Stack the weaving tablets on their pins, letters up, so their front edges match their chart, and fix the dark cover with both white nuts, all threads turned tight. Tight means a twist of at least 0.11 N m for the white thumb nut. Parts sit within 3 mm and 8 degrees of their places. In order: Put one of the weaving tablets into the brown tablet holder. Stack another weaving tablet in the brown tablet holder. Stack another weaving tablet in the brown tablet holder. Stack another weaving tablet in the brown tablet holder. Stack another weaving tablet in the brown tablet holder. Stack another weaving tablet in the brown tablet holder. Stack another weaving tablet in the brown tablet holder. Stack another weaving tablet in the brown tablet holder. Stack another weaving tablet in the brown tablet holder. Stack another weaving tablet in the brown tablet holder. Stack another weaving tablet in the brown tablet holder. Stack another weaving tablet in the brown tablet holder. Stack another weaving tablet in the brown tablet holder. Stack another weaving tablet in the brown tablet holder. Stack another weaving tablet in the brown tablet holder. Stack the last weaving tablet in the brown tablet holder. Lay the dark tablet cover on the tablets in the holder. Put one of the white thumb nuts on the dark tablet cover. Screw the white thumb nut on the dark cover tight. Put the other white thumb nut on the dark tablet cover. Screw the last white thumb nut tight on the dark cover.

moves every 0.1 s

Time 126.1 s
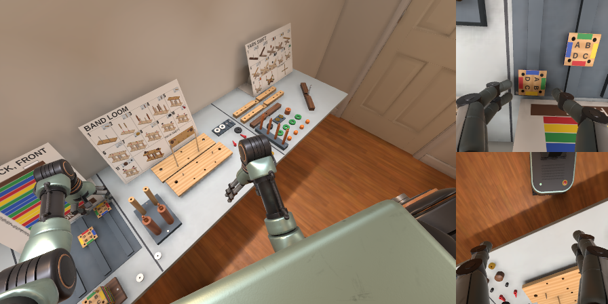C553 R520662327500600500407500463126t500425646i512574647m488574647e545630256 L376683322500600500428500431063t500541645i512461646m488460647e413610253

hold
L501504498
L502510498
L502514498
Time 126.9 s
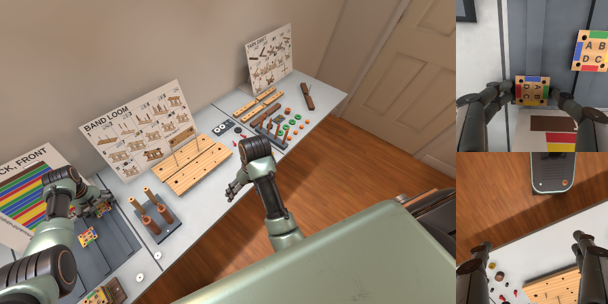C553 R520662327500600500407500463126t500425646i512574647m488574647e545630257 L376691322500600500428500431063t500541645i512461646m488460647e414608255

hold
hold
Lt500496500i500504500m500504500
Lt500495500i500505500m500505500
Lt500495500m500505500
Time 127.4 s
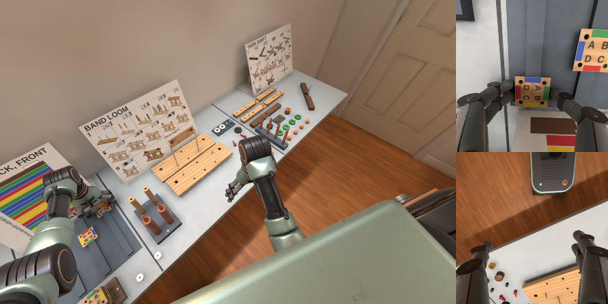C553 R520662327500600500407500463126t500425646i512574647m488574647e545630257 L376691322500600500428500431058t500538646i512463646m488463647e413608256

Lt500495500i500505500m500505500
Lt500495500i500505500m500505500
Li500505500m500505500
Li500502500m500502500
Lt500496499m500502500
Lt500494499i500503500m500503500
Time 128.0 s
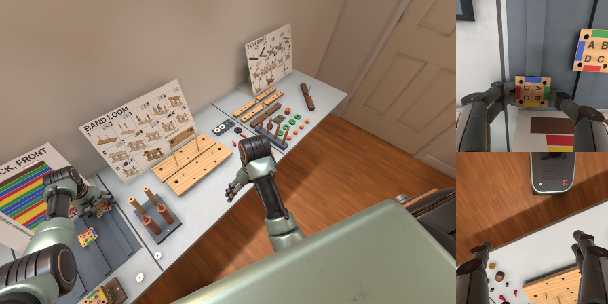C553 R520662327500600500407500463126t500425646i512574647m488574647e545630257 L376691322500600500428500431051t500535646i512467647m488467647e413608256

Lm500504499
Li500504499
hold
hold
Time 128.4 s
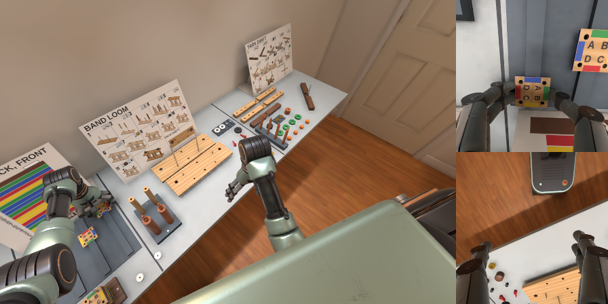C553 R520662327500600500407500463126t500425646i512574647m488574647e545630257 L376691322500600500428500431050t500534646i512467647m488467647e413608256

L502487496
L504476491
L507473479500499500500
L511477469
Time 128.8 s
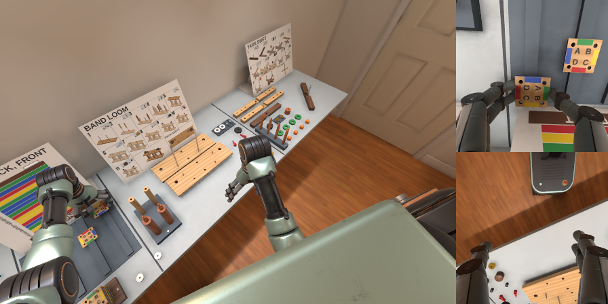C553 R520662327500600500407500463126t500425646i512574647m488574647e545630256 L377684318500600500428500430050t500534646i512467646m488467647e415614248

L514480460
L516482454
L518484450
L518485449
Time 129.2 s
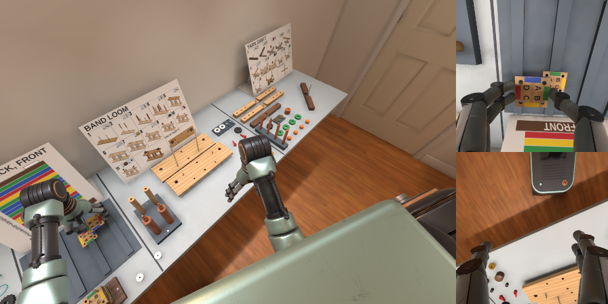C553 R520662327500600500407500463126t500425646i512574647m488574647e545630257 L383677301499600500429500430050t500534646i512467646m488467647e417623229

L518484449
L518484449
L518484449
L517484449
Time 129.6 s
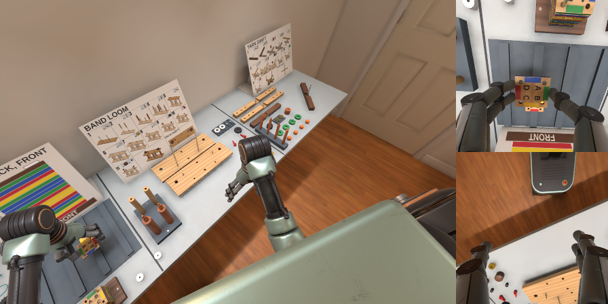C553 R520662327500600500407500463126t500425646i512574647m488574647e545630257 L390671281499600500429500430050t500534646i512467646m488467647e415624206

L517486450
L519488451
L522493451
L525499453
